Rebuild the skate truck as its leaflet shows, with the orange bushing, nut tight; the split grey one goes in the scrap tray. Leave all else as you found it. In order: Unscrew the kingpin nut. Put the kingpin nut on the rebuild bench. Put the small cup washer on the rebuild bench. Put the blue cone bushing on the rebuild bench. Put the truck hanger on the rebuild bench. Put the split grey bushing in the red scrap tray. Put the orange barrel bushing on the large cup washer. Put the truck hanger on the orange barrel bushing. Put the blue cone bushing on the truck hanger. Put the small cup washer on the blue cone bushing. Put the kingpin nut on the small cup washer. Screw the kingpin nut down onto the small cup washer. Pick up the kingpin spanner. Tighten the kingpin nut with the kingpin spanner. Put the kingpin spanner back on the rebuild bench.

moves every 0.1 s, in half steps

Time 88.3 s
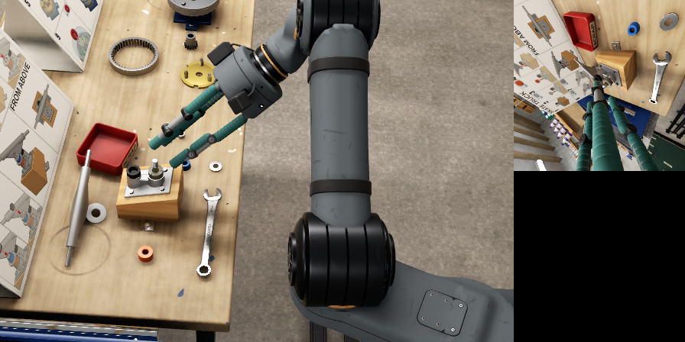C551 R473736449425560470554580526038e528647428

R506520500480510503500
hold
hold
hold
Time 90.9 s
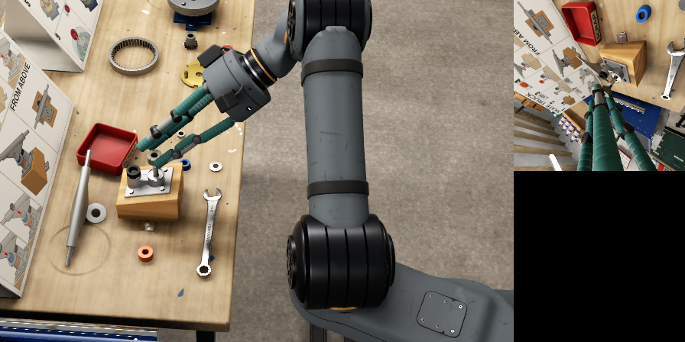C551 R467732447424558470553582522029e526648428

R472474521503500494500
R446494540503498489500
R427510557505500486500
R417530565507500484500
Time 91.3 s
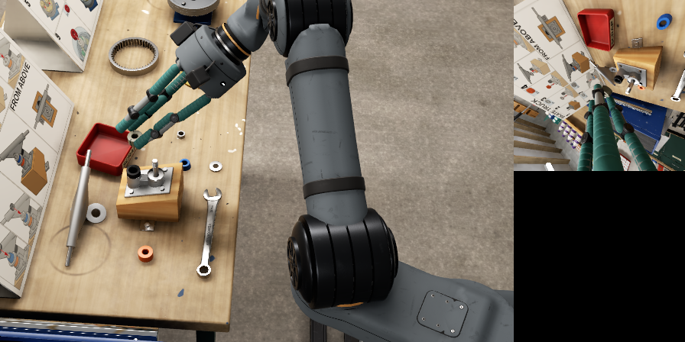C551 R456730455429564470559577524029e518649429

R417544565509502484500
R425560559509502484500
R436572553509504484500
R456574538508504488500
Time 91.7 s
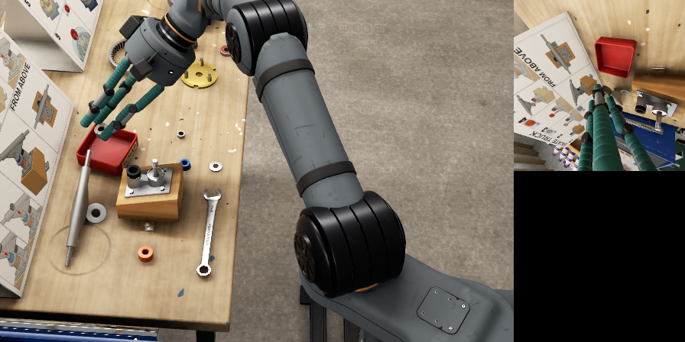C551 R440742467439574473569567528029e507665437

R475568523508502491500
R492542512
hold
hold
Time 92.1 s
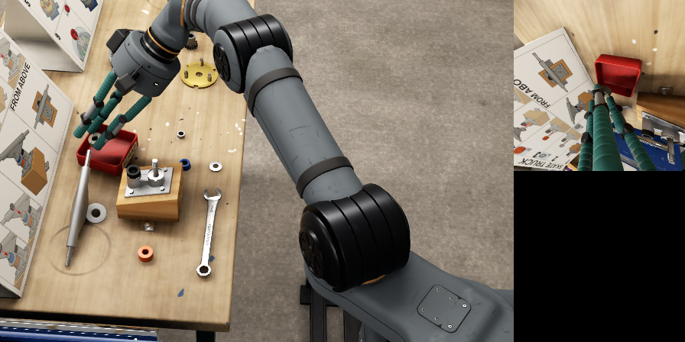C551 R437751470442577476571563530029e504673438

R500500500501502499500
R499502501
hold
hold
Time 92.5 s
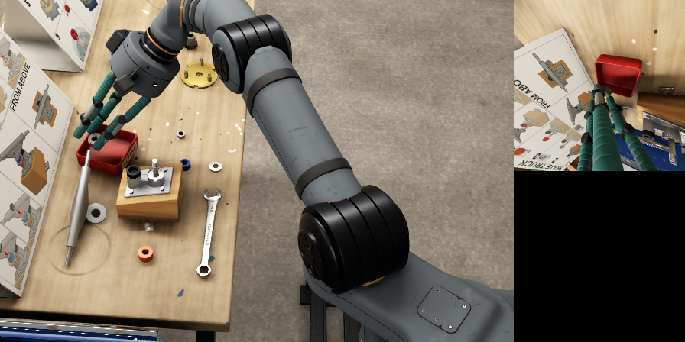C551 R437752470442578477572563530029e504672438

hold
hold
hold
R500514503499500501500
R500526506
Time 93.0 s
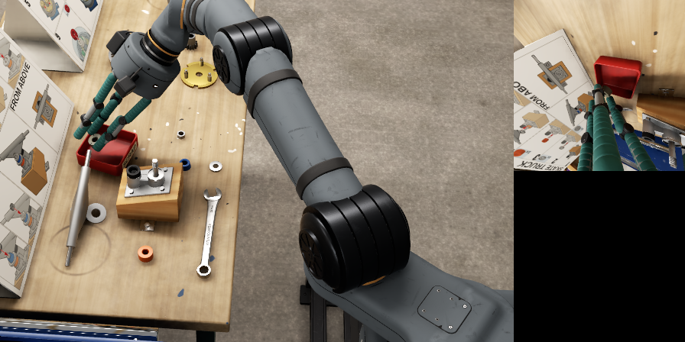C551 R437754470442578476572563529029e504673438

R502534504
R500532503
R500526500
R500518500
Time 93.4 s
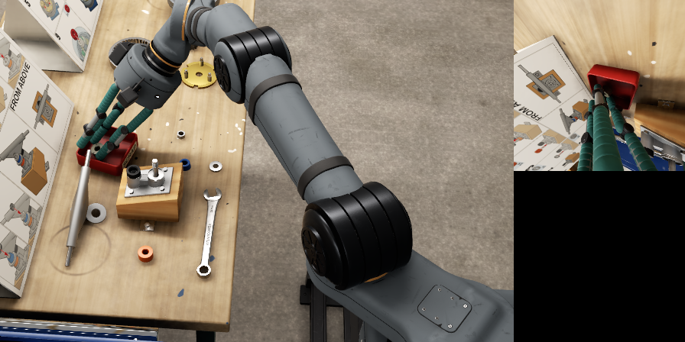C551 R437760471441577476572563529029e504679440

hold
hold
R500500500
hold
R500500500500500500506
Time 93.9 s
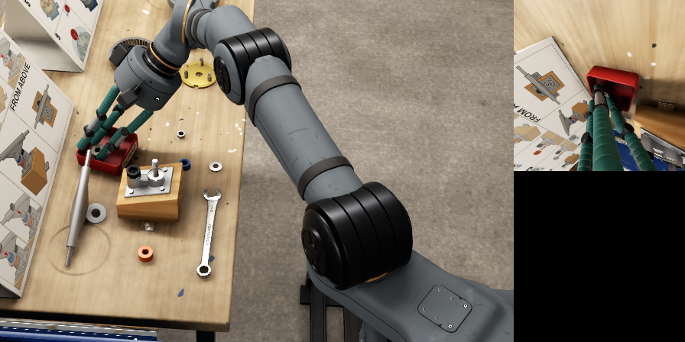C551 R437760471441577476572563529029e504680440

hold
hold
hold
R500496500
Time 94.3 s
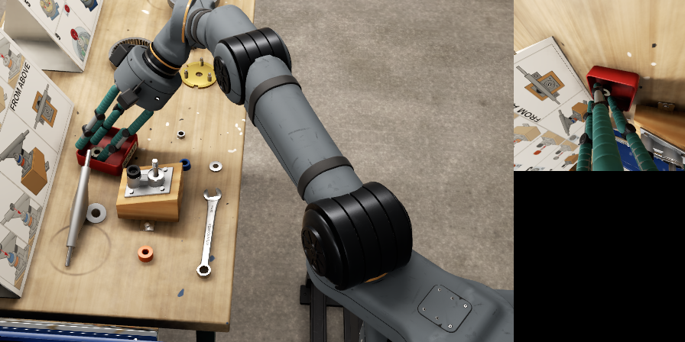C551 R437760471441577476572563529035e504679440

R506470503
R514442502
R520428491500504503500
R522432471497506506503
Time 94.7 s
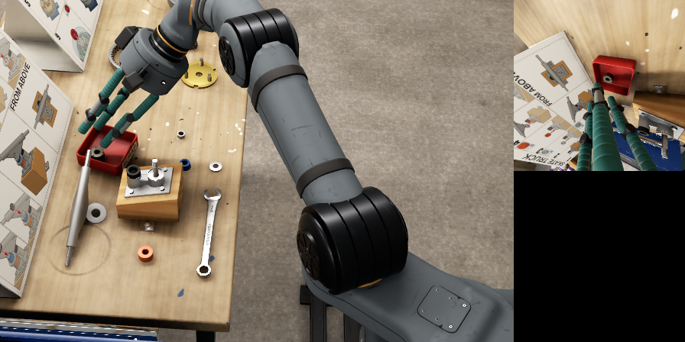C551 R440748470439576478571565528035e506670438

R521446457497506506500
R524462454499506504500
R527468454499506504500
R530468451497504506500
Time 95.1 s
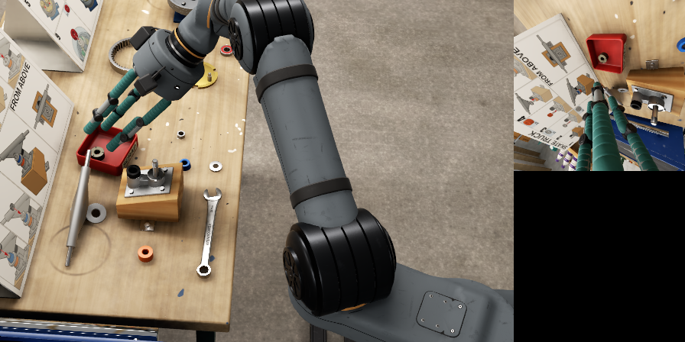C551 R446739460435573481570568524038e509654428

R542466430496506507500
R554468408496508510500
R562480394495510511500
R562496391495510511500
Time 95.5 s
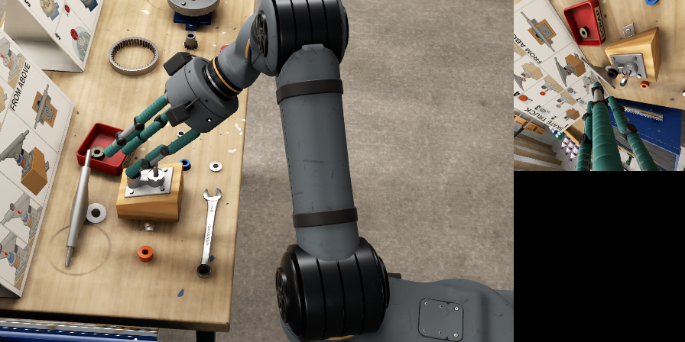C551 R458734440428567485565574517038e516641414

R558522398495508511500e543490452
R554548408495508511500
R545574427493508510500
R533590448493506510500
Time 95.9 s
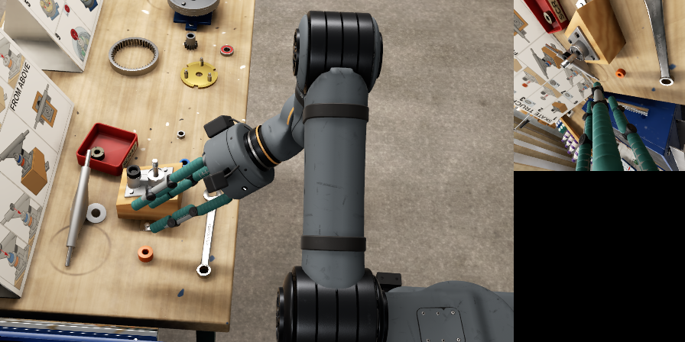C551 R469745422421560489559580510038e526644408

R516584471495504509500
R505566489497504506500
R501538496
hold
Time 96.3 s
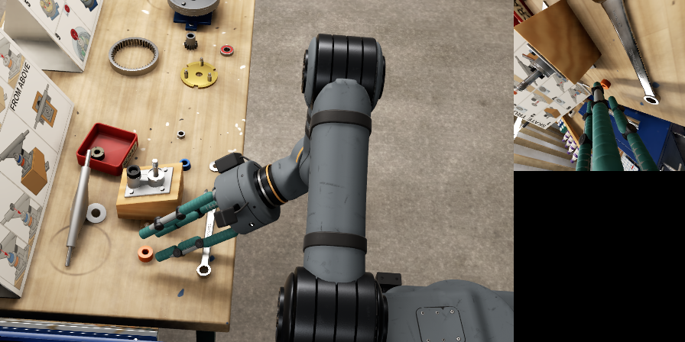C551 R470757420418556490556583507038e530658414

R503500500
hold
R497502500
R487512499499502499500
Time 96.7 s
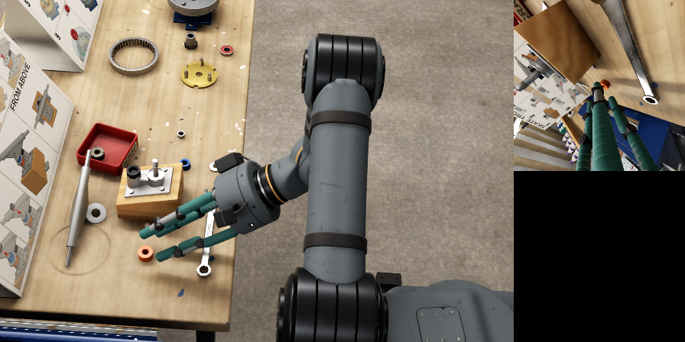C551 R470757420418557490557582507038e530657414

R476522496
R476524496
R482518499
R489512500501500499500
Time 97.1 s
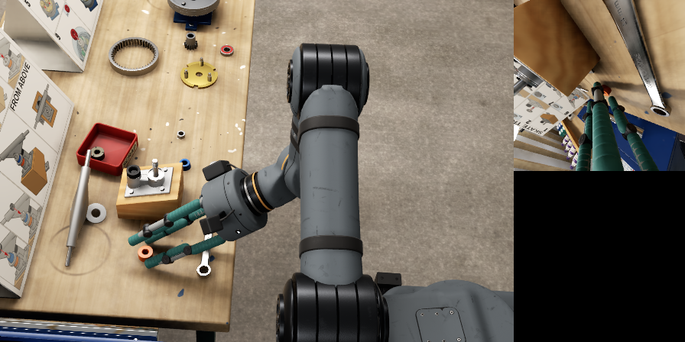C551 R465762419419557490557582506038e526661415

R493508499
hold
hold
R500500500
R500500500500500500488
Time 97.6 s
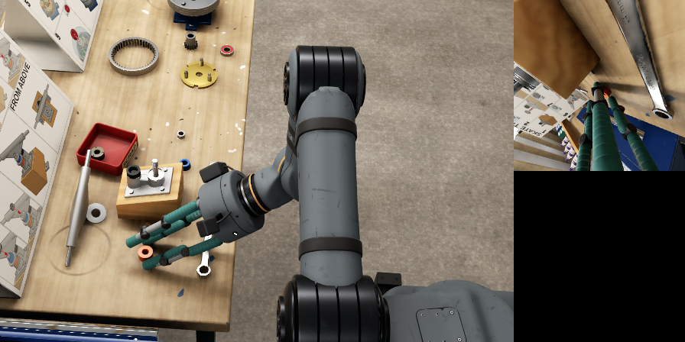C551 R464763419419558490557582507038e525662414

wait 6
R500500500500500500507
hold
hold
hold
hold
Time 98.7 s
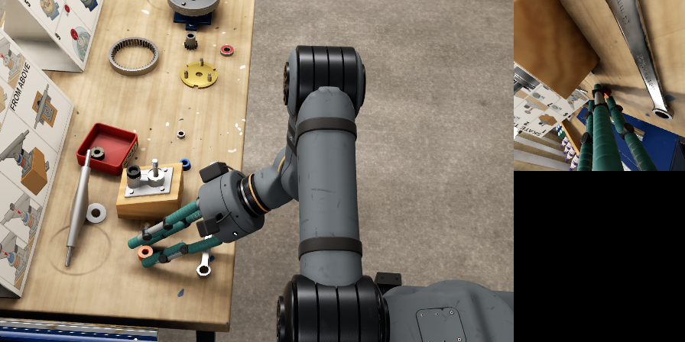C551 R464763419419558490557582507029e525662414

R500488500
R500472500
R500442508
R502414521
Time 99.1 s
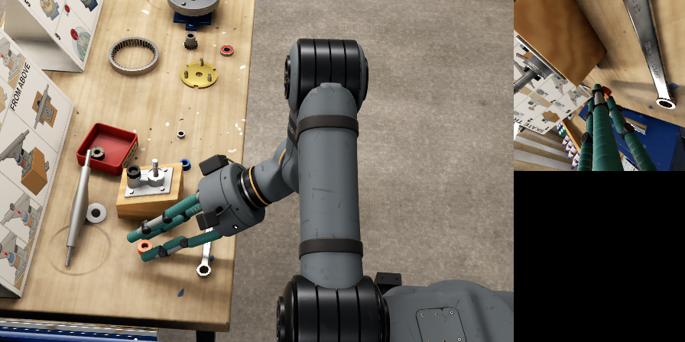C551 R464756420419558491558581507029e525656412

R504406542
R506410563
R509424583
R511440593
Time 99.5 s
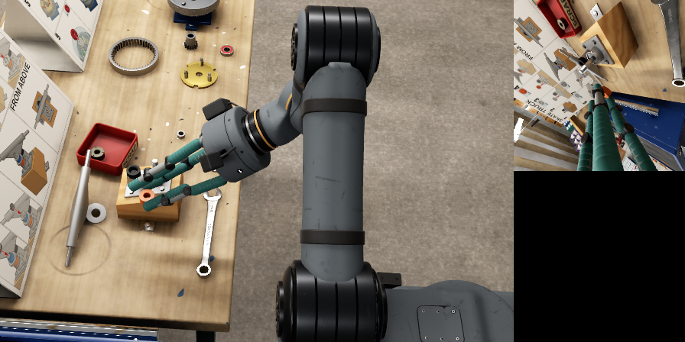C551 R466737432420559490558581507029e526643410

R508466585499500501500
R505488568
R502498538
hold
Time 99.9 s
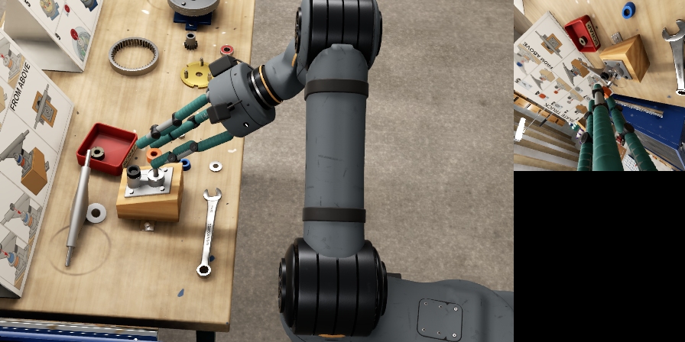C551 R467733447419558489558581506029e527644417

R500498500
hold
hold
hold
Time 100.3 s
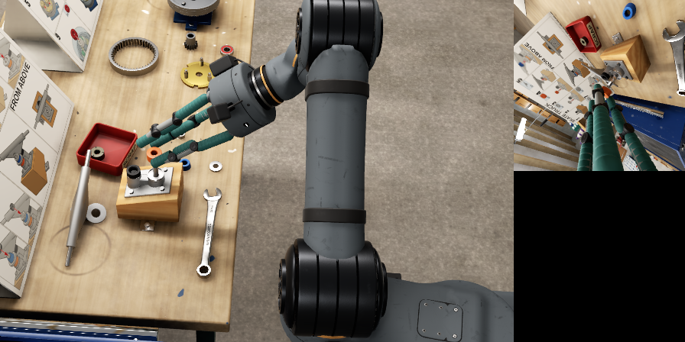C551 R467733447419558490558582506029e527644417

R500502500
R500506500
R499508501501500501500
R499510501
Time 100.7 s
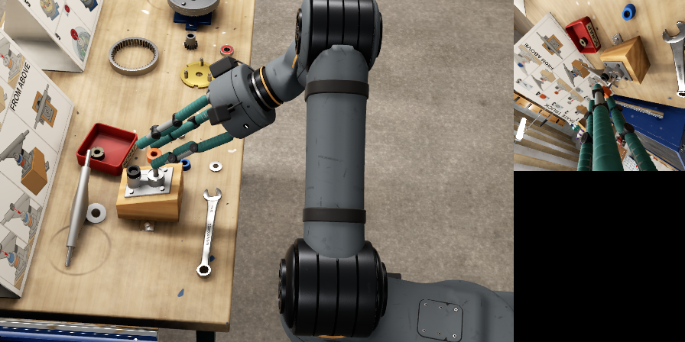C551 R467734447419558490557582507029e527645417

R500512500
R500510500
R500510500
R500512500
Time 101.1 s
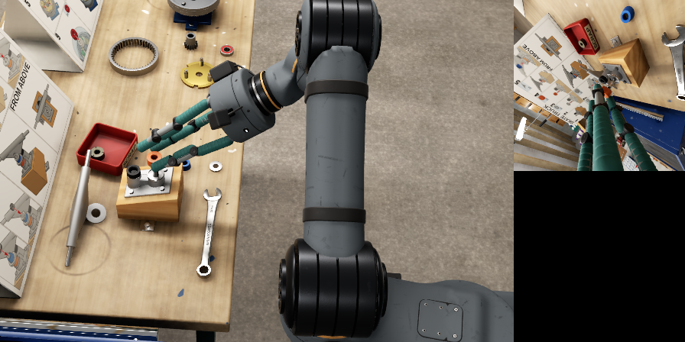C551 R467736447419557490557582507029e527646418

R500512500
R500510500
R500510500
R500510500
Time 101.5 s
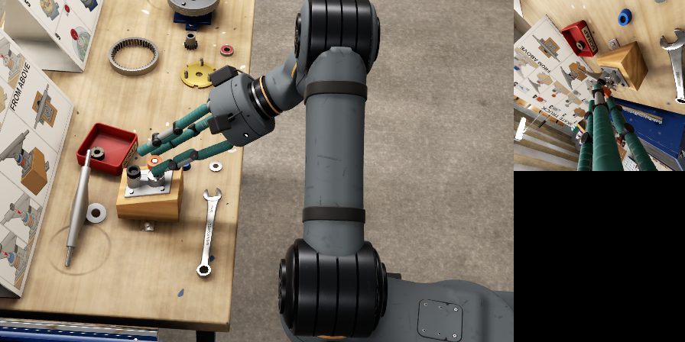C551 R467738447419557490557582507029e527648419

R500510500
R500510500
R500510500
R500510500
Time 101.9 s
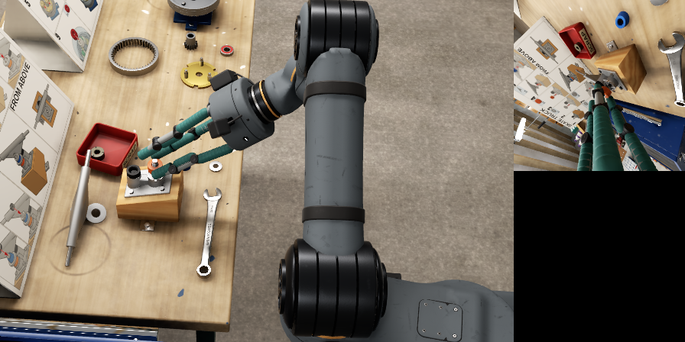C551 R467740447419557490557582507029e527650420

R500510500
R500512500
R500512500
R500510500
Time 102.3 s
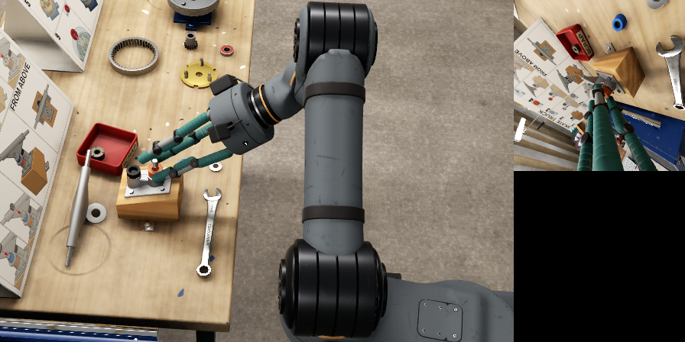C551 R467743447419557490557582507029e527651421

R500506500
hold
hold
R500500500500500500510
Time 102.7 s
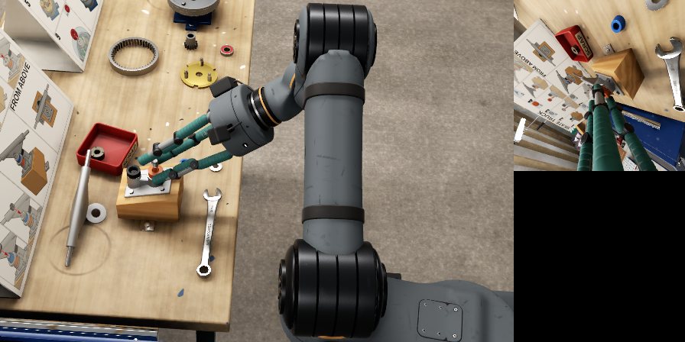C551 R467744447419558490557582507029e527652421

R500500500500498500507
hold
hold
hold
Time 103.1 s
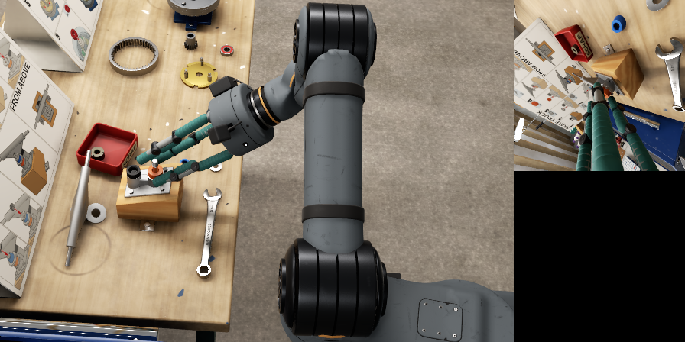C551 R467744447419558490557582507036e527652422

R507488501
R517470502500500500506
R517452502515492495500
R506440500539480488500
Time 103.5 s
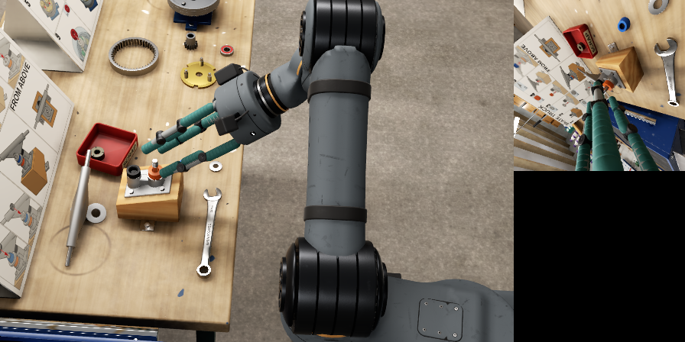C551 R470736448421560492559579517043e528647419

R484436491559466479500
R464436483567456473500
R447454477570450470500
R433482472570448467500
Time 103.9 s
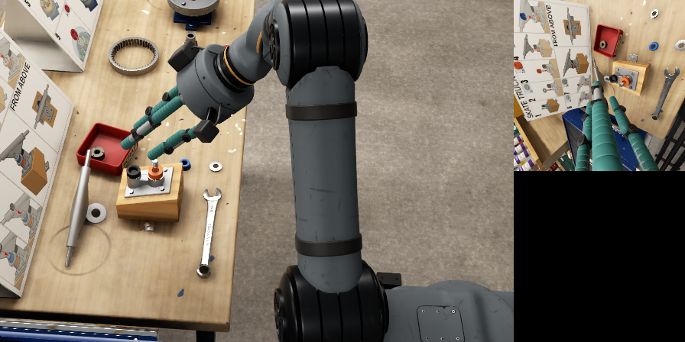C551 R462725444436577502556545569042e519632399

R427512469564446464500
R427534469561442462500
R434550474558440459500
R441560475555438456500
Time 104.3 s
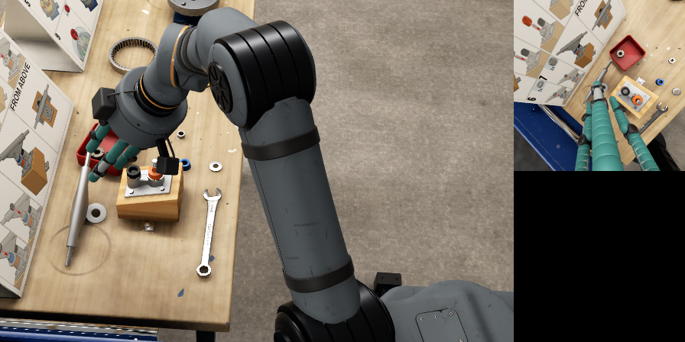C551 R447733437457589516523494597042e504631386

R453558480546446461500
R467550488533458468500
R479542494525466471500
R483540495522468474500
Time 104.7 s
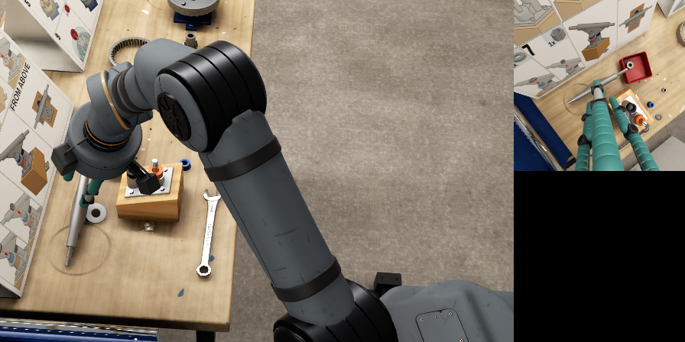C551 R440743435472592526486469594042e492636382

R486544492520466473500
R490550493522462468500
R494540497518470473500
R500520500
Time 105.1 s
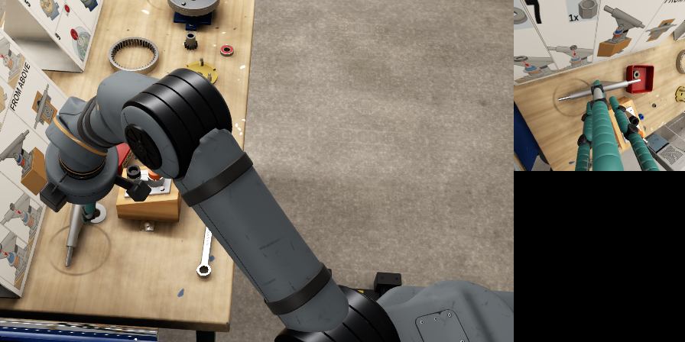C551 R437752434483593533458463583042e484644380

R503504503
hold
R501500499500500500500
R500510500
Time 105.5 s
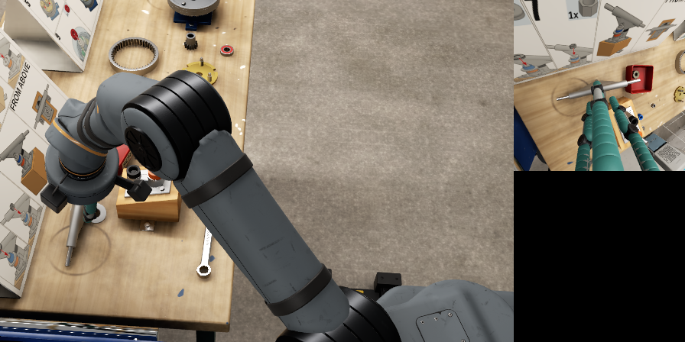C551 R438752434483593533458463583042e483644379

R497520503
R496526507
R495524509
R496518507
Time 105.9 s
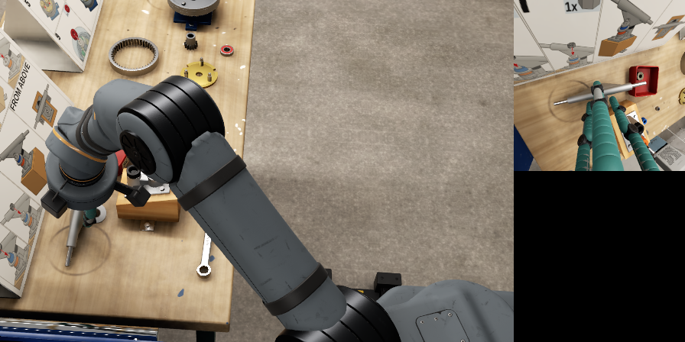C551 R437757435483593533459463583042e482648381

R499510504
R500506503500498500500
hold
hold
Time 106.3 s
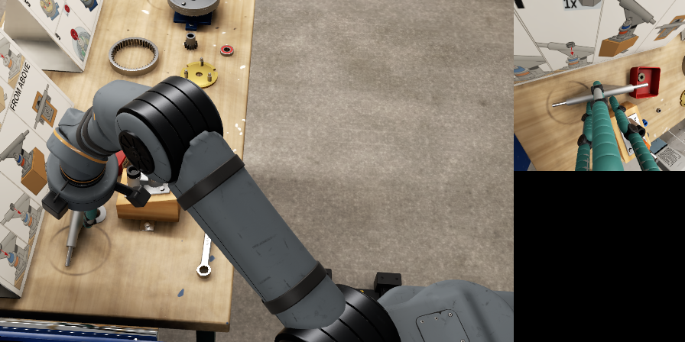C551 R437758436483593533458463583042e481649382

R500500500500500500460
R500500500500500500460
R500500500500500500460
R500500500500500500461
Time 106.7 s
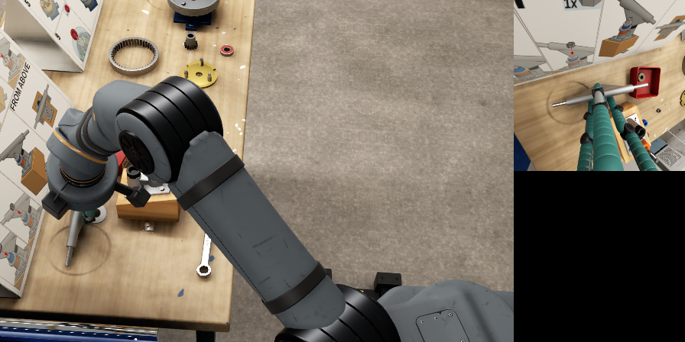C551 R437758436483593533458463583028e481649382

hold
hold
hold
hold
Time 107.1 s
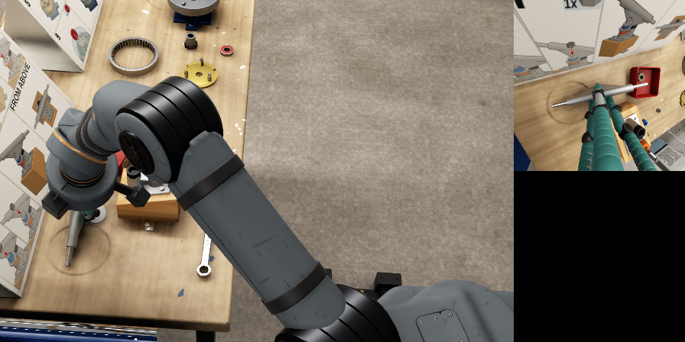C551 R437758436483593533458463583026e481649382

hold
hold
R500488500
R500472500
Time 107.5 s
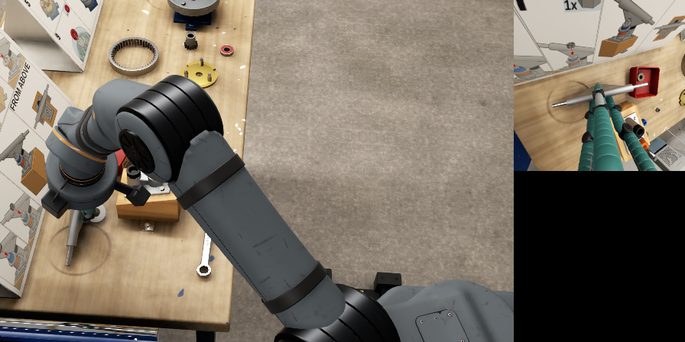C551 R437757436483593533458463583025e481648382

R504436501493500496500
R510406501483502492500
R516392507477500489500
R526394511477498489500
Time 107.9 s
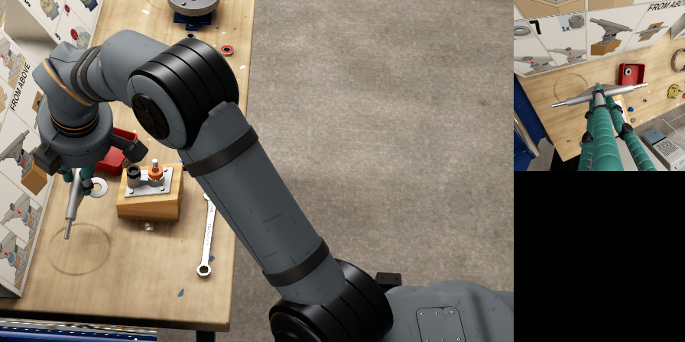C551 R440737437489597522456476586025e485638385

R540410516479500491500
R554432524480500492500
R566464532481500491500
R572494538483500492500
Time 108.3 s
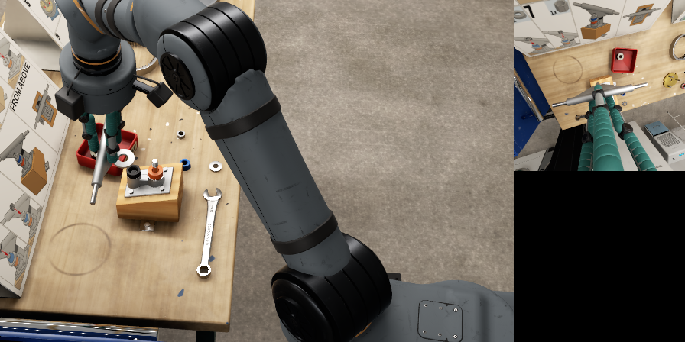C551 R452725442496600507455492589025e492633394

R565520534486500492500
R552532524486500492500
R527524512
hold
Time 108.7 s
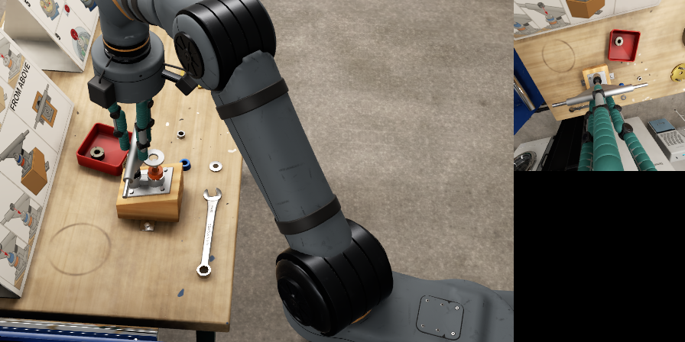C551 R461731447500600499454501589025e495636403

hold
hold
R503500500
R503504503
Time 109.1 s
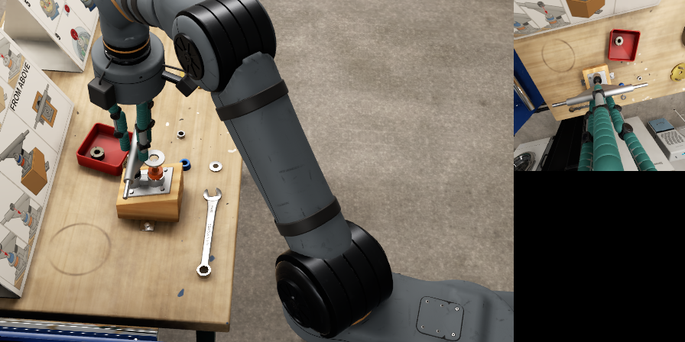C551 R461731447500600500454500589025e495636403

R501506501
R500508500
R500510500
R500510500
